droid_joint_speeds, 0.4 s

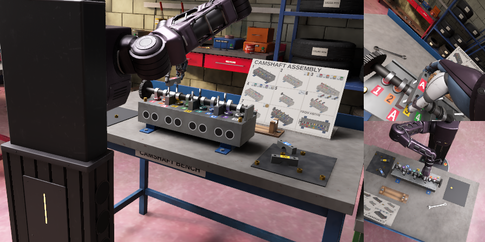R joints -55 146 61 130 68 -73 109, 450 -74 200, 3 3 -100, 99 -16 2, 78, tips 13 -8 104, 21 81 105, 5 82 106, -9 36 47, -18 35 43. Torso joints 641. Base. Camera -731 -566 445, 89 34 -31, 37 -93 5

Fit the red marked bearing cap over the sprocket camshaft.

[0.03, 0.05, -0.10, 0.02, -0.06, 0.05, 0.10, 0.22, -0.003, -0.001, 0.000, 0.000, 0.000, 0.000, 0.000, 0.000, 0.000, 0.000, 0.000, 0.000, 0.000, 0.000, 0.000, -0.001, 0.000, 0.000, 0.000]
